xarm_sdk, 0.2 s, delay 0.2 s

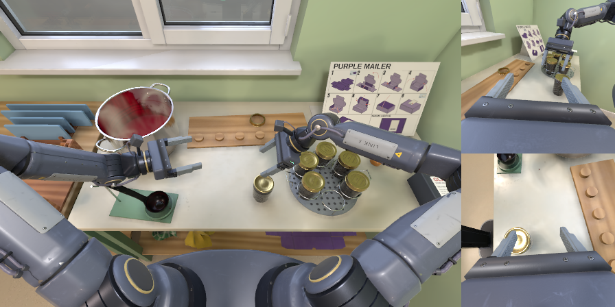R 448 -111 145, 2 61 -79, 100 -4 0, 86. L 436 114 214, 36 -92 -15, -93 -36 0, 96. Base. Head 0 54. Camera 45 0 756, 58 0 -81, 0 -100 0
right.set_servo_cartesian([447.9, -111.5, 144.8, 179.9, -37.4, 88.1])
right.set_gripper_position(664)
left.set_servo_cartesian([436.1, 114.1, 213.7, -179.3, -81.3, -69.4])
left.set_gripper_position(741)
base.move(0.0, 0.0, 0.0)
head.move(0.0, 54.5)

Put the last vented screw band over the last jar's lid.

right.set_servo_cartesian([557.4, -115.8, 122.6, 179.9, -37.5, 59.7])
left.set_servo_cartesian([436.3, 114.2, 213.6, -179.6, -81.4, -69.2])
head.move(0.1, 54.4)
